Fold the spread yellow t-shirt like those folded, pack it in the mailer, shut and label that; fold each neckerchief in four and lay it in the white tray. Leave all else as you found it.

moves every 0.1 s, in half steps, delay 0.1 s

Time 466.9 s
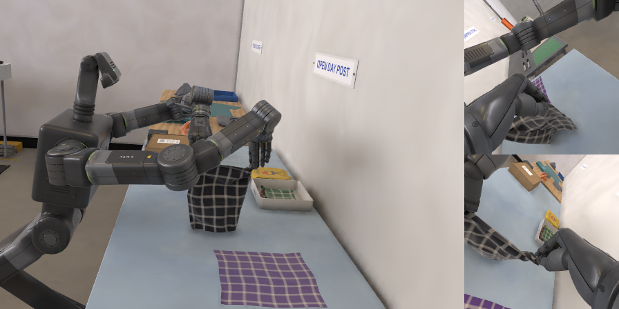C516 R523605579508599510493491599000t512542624i522551626m504549625r487547622l473549610e469591509 L474605574501600492490508599000t515459625i521448626m504451626r487453621l472451609e450583672

R497466490502500498500 L497468492496500498500
R496482496 L498484496
L498494500
hold
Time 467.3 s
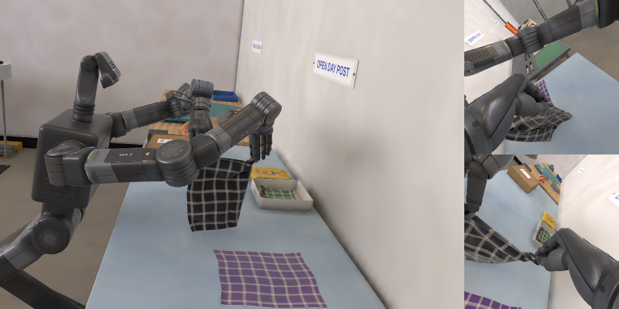C516 R523600577510599511493490599000t512542624i522551626m504549625r487547622l473549610e468588508 L474600572502599489490511599000t515459625i521448626m504451626r487453621l472451609e450581670

hold
hold
hold
hold
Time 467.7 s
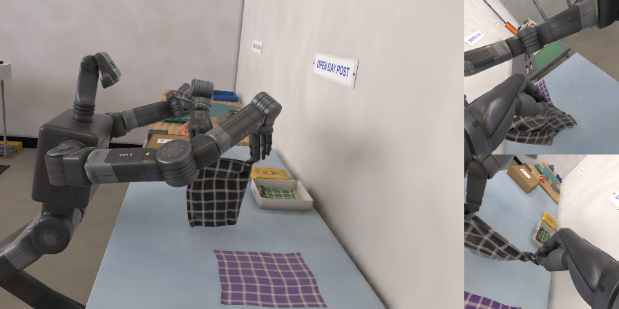C516 R523600577510599511493490599000t512542624i522551626m504549625r487547622l473549610e468588508 L474600572502599489490511599000t515459625i521448626m504451626r487453621l472451609e450581670

hold
hold
L498498502
hold
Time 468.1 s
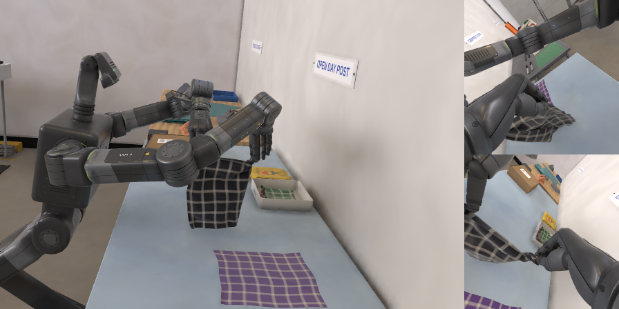C516 R523600577510599511493490599000t512542624i522551626m504549625r487547622l473549610e468588508 L474600572502599489490511599000t515459625i521448626m504451626r487453621l472451609e450581670

hold
hold
hold
hold
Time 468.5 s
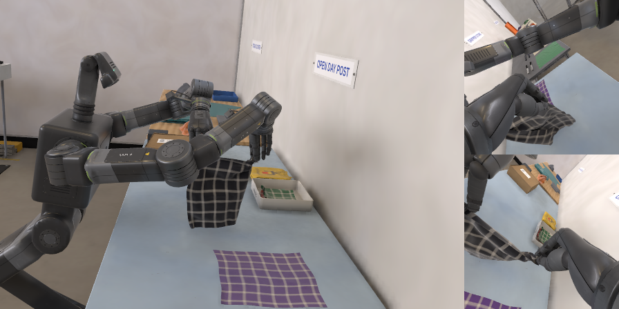C516 R523600577510599511493490599000t512542624i522551626m504549625r487547622l473549610e468588508 L474600573502599489490511599000t515459625i521448626m504451626r487453621l472451609e450581670

hold
hold
hold
hold
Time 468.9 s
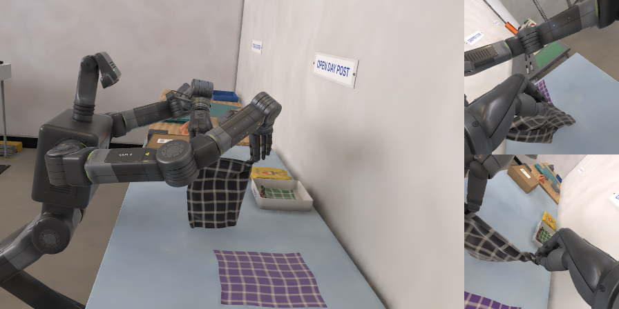C516 R523600577510599511493490599000t512542624i522551626m504549625r487547622l473549610e468588508 L474600573501599489490511599000t515459625i521448626m504451626r487453621l472451609e450581670

hold
hold
hold
hold
